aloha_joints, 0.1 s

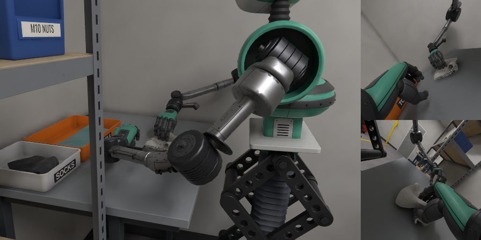R joints 28 63 -48 92 130 -59 -95, 398 -197 27, 3 41 -91, 4 91 41, 22, tips 19 29 124, 21 66 127, 4 65 126, -14 69 123, -31 69 112. L joints 39 33 -56 77 139 -50 -99, 473 -10 61, 8 -71 -70, -7 69 -72, 33, tips 15 -23 124, 21 -71 126, 5 -71 125, -12 -71 121, -28 -73 109. Torso joints 307. Base. Camera 105 942 470, 20 -94 -29, -97 -22 5
[0.678, 0.584, -0.974, 1.341, 2.422, -0.864, -1.734, 0.34, 0.015, -0.023, 0.124, 0.021, -0.071, 0.126, 0.005, -0.071, 0.125, -0.012, -0.071, 0.121, -0.028, -0.073, 0.109, 0.492, 1.092, -0.842, 1.608, 2.266, -1.025, -1.663, 0.22, 0.019, 0.029, 0.124, 0.021, 0.066, 0.127, 0.004, 0.065, 0.126, -0.014, 0.069, 0.123, -0.031, 0.069, 0.112, 0.307, 0.000, 0.000, 0.000]

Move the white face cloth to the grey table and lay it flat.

[0.678, 0.584, -0.974, 1.341, 2.422, -0.864, -1.734, 0.34, 0.015, -0.022, 0.124, 0.021, -0.071, 0.126, 0.004, -0.071, 0.125, -0.012, -0.072, 0.121, -0.028, -0.073, 0.109, 0.535, 1.114, -0.874, 1.656, 2.169, -0.999, -1.565, 0.64, 0.013, 0.006, 0.123, 0.021, 0.086, 0.124, 0.004, 0.082, 0.125, -0.012, 0.080, 0.122, -0.029, 0.081, 0.111, 0.307, 0.000, 0.000, 0.000]
